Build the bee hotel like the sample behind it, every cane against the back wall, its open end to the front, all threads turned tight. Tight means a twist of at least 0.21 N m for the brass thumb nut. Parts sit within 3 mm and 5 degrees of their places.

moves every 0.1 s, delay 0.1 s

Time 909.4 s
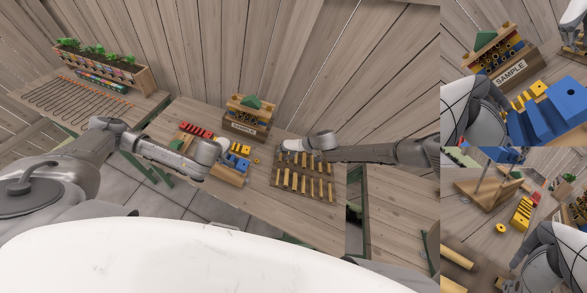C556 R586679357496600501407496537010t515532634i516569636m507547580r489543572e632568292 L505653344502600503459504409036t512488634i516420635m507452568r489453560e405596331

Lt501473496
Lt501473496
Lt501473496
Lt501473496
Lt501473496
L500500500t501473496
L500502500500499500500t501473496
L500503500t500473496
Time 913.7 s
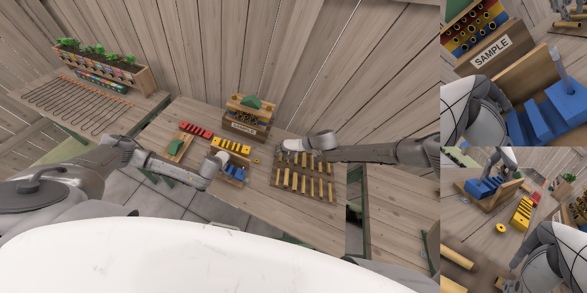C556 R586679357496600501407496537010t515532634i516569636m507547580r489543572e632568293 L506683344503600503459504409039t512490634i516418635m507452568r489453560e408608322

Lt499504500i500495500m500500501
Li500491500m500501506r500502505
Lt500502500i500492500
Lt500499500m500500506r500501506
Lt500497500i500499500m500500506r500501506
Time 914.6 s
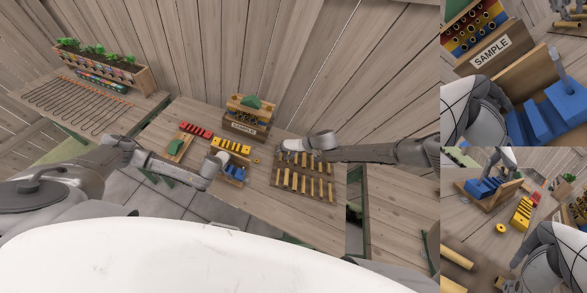C556 R586679357496600501407496537010t515532634i516569636m507547580r489543572e632568293 L506683344503600503459504409044t512491634i516409636m507453579r489456570e408609322

hold
Lt500498500
Lt500498500
Lt500498500
R500503499 L499493499t500498500
R502510498500499500500 L499482499t500498500
R502515497 L496469502500502500500t500498500
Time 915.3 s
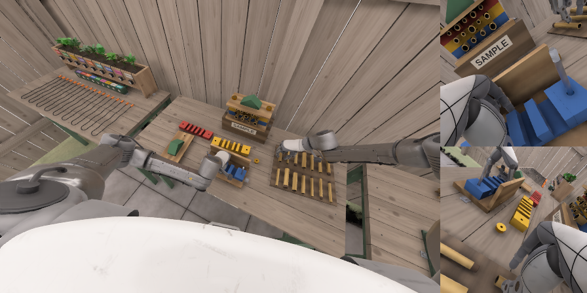C556 R586680357496600501407496537010t515532634i516569636m507547580r489543572e632568293 L506681344503600503459504409042t512489634i516409636m507453580r489457571e408608322

R502517498 L491457507500504501500e486470517
R501514498t500503500i500496500 L481455514499508501500t500499500e476458518
R499507499t501504500i501495500 L470462523499513501500t500501500e465448514
Ri501494500 L461470529499517500500e458443507
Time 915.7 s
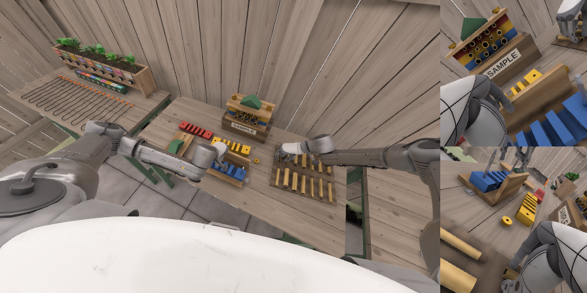C556 R587687356496600501407496536008t516533634i516568636m507547580r489543572e629574293 L500665348502600503451503413041t512488634i516409636m507453580r489457571e402598327

Rt501504500i501494500 L457476532499519500500e460440503
Ri500496499 L457479533499520501500
Rt501511497i502489496m500500497r500501497 L457480534499520501500
Rt502519493i503482492r500500497 L457480535499520501500
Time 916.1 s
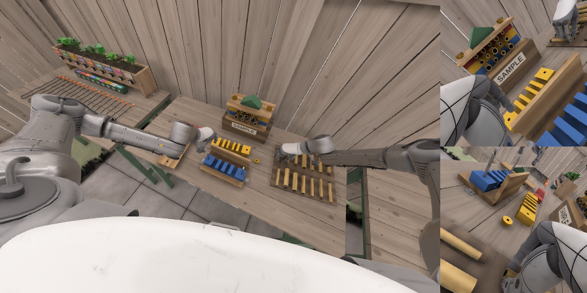C556 R587687356496600501407496536005t516534635i517564636m507547580r489543572e630575292 L484655362501600501430502429041t512489634i516409636m507453580r489457571e386574329

Rt502521492i503480492m500500496r500500497 L457480534499520500500
Rt502522492i503480492m500500497r500500497 L457480533500520500500
Rt502521492m500500497r500500497 L457480533500519501500
Rt502521493m500500497r500500497 L460481532500518501500
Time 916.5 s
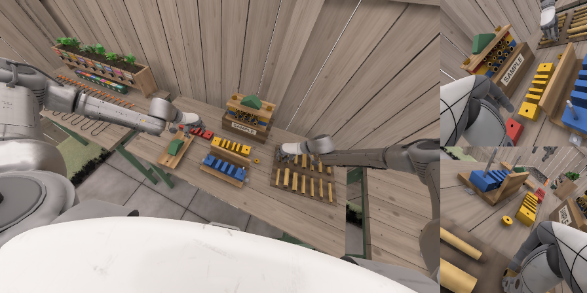C556 R587687356496600501407496537003t516536634i517563635m507547576r489543567e630575292 L466648376501600500412501452041t512489634i516409636m507453580r489457571e380550329

Rt502521493m500500497r500500497 L466482529500515501500e543437524
Rt502521493m500500497r500501497 L475486521500511502500
Rt502521493m500500497r500501497 L487493508
Rt502521492m500500497r500501497
